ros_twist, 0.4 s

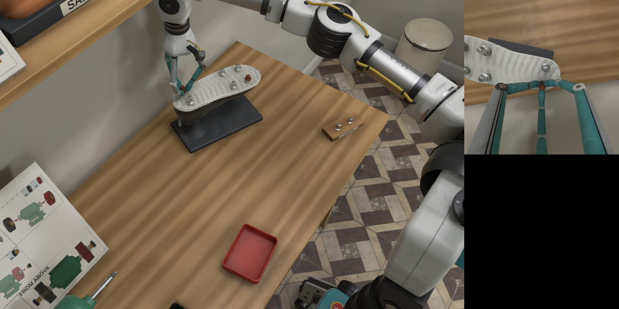R 736 -61 184, 0 0 -100, 61 79 0, 10, tips 0 -11 200, 10 6 200, -10 6 199. Base. Camera 113 537 1071, 35 -47 -81, -78 -63 3

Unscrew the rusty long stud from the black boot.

twist: {linear: {x: 0.000, y: 0.000, z: 0.001}, angular: {x: 0.00, y: 0.01, z: 1.48}}
gripper: {position: 0.000}
thumb: {thumb_x: 0.000, thumb_y: 0.005, thumb_z: -0.001}
index: {index_x: -0.005, index_y: -0.003, index_z: -0.003}
middle: {middle_x: 0.005, middle_y: -0.002, middle_z: -0.002}
cmd_vel: {linear: {x: 0.000, y: 0.000}, angular: {z: 0.000}}
